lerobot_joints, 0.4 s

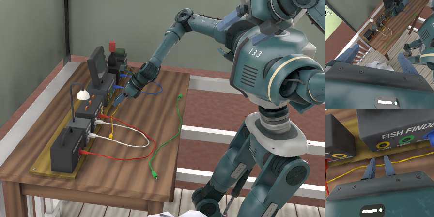R joints 85 72 -121 108 -155 49 96, 485 -416 855, 60 -24 -77, -38 -93 -1, 24. L joints 21 115 27 98 -26 88 -58, 307 297 1401, 38 -63 -67, -91 -14 -39, 110. Torso joints 429. Base. Camera 812 1298 1747, -27 -85 -46, -96 26 7
{"right_j1.pos": 84.5, "right_j2.pos": 71.7, "right_j3.pos": -120.8, "right_j4.pos": 108.5, "right_j5.pos": -154.9, "right_j6.pos": 48.6, "right_j7.pos": 95.8, "right_grip.pos": 22, "left_j1.pos": 20.6, "left_j2.pos": 115.1, "left_j3.pos": 26.9, "left_j4.pos": 97.9, "left_j5.pos": -25.7, "left_j6.pos": 87.8, "left_j7.pos": -57.9, "left_grip.pos": 100, "t1.pos": 428.8, "forward.pos": 0.0, "left.pos": 0.0, "turn_left.pos": 0.0}

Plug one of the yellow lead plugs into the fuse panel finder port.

{"right_j1.pos": 81.0, "right_j2.pos": 69.3, "right_j3.pos": -120.5, "right_j4.pos": 104.8, "right_j5.pos": -157.7, "right_j6.pos": 46.4, "right_j7.pos": 98.9, "right_grip.pos": 22, "left_j1.pos": 20.4, "left_j2.pos": 115.2, "left_j3.pos": 26.9, "left_j4.pos": 97.9, "left_j5.pos": -25.6, "left_j6.pos": 87.7, "left_j7.pos": -58.0, "left_grip.pos": 100, "t1.pos": 428.8, "forward.pos": 0.2, "left.pos": 0.0, "turn_left.pos": 0.0}
